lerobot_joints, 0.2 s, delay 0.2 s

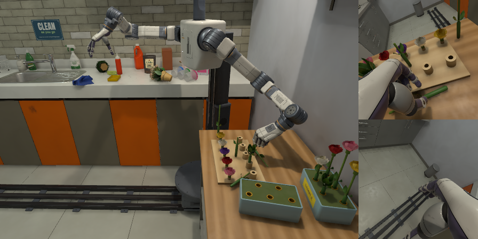R joints 91 30 -70 95 -120 93 -121, 617 -97 440, 0 0 -100, 100 0 0, 96, tips 15 -12 123, 21 106 124, 4 106 125, -13 107 122, -28 104 102. L joints -47 20 74 79 88 -97 -83, 5 576 63, -7 -25 -97, -96 27 0, 11, tips 15 -28 124, 15 -65 125, 6 -44 74, -10 -41 66, -22 -39 59. Torso joints 867. Camera 708 1282 670, -33 -83 -45, -92 38 -2
{"right_j1.pos": 91.4, "right_j2.pos": 29.7, "right_j3.pos": -69.8, "right_j4.pos": 95.3, "right_j5.pos": -120.2, "right_j6.pos": 93.2, "right_j7.pos": -120.9, "right_grip.pos": 100, "right_thumb_x.pos": 14.9, "right_thumb_y.pos": -12.0, "right_thumb_z.pos": 123.1, "right_index_x.pos": 21.1, "right_index_y.pos": 105.6, "right_index_z.pos": 124.2, "right_middle_x.pos": 3.9, "right_middle_y.pos": 106.3, "right_middle_z.pos": 125.3, "right_ring_x.pos": -12.5, "right_ring_y.pos": 106.7, "right_ring_z.pos": 121.6, "right_little_x.pos": -28.1, "right_little_y.pos": 104.4, "right_little_z.pos": 102.2, "left_j1.pos": -47.1, "left_j2.pos": 20.2, "left_j3.pos": 74.1, "left_j4.pos": 78.9, "left_j5.pos": 88.3, "left_j6.pos": -97.0, "left_j7.pos": -83.3, "left_grip.pos": 12, "left_thumb_x.pos": 14.9, "left_thumb_y.pos": -28.1, "left_thumb_z.pos": 124.3, "left_index_x.pos": 15.3, "left_index_y.pos": -65.0, "left_index_z.pos": 125.1, "left_middle_x.pos": 6.2, "left_middle_y.pos": -43.9, "left_middle_z.pos": 74.2, "left_ring_x.pos": -9.7, "left_ring_y.pos": -40.8, "left_ring_z.pos": 65.7, "left_little_x.pos": -21.6, "left_little_y.pos": -38.9, "left_little_z.pos": 59.2, "t1.pos": 866.8}

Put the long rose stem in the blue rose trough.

{"right_j1.pos": 91.4, "right_j2.pos": 29.7, "right_j3.pos": -69.8, "right_j4.pos": 95.3, "right_j5.pos": -120.2, "right_j6.pos": 93.2, "right_j7.pos": -120.9, "right_grip.pos": 100, "right_thumb_x.pos": 14.9, "right_thumb_y.pos": -12.0, "right_thumb_z.pos": 123.1, "right_index_x.pos": 21.1, "right_index_y.pos": 105.6, "right_index_z.pos": 124.3, "right_middle_x.pos": 3.9, "right_middle_y.pos": 106.3, "right_middle_z.pos": 125.3, "right_ring_x.pos": -12.6, "right_ring_y.pos": 106.7, "right_ring_z.pos": 121.6, "right_little_x.pos": -28.2, "right_little_y.pos": 104.3, "right_little_z.pos": 102.2, "left_j1.pos": -45.9, "left_j2.pos": 20.8, "left_j3.pos": 72.3, "left_j4.pos": 75.7, "left_j5.pos": 87.2, "left_j6.pos": -96.2, "left_j7.pos": -85.7, "left_grip.pos": 12, "left_thumb_x.pos": 15.0, "left_thumb_y.pos": -28.0, "left_thumb_z.pos": 124.2, "left_index_x.pos": 15.1, "left_index_y.pos": -65.8, "left_index_z.pos": 125.1, "left_middle_x.pos": 6.0, "left_middle_y.pos": -43.8, "left_middle_z.pos": 74.2, "left_ring_x.pos": -9.8, "left_ring_y.pos": -40.8, "left_ring_z.pos": 65.4, "left_little_x.pos": -21.4, "left_little_y.pos": -38.9, "left_little_z.pos": 59.3, "t1.pos": 866.8}
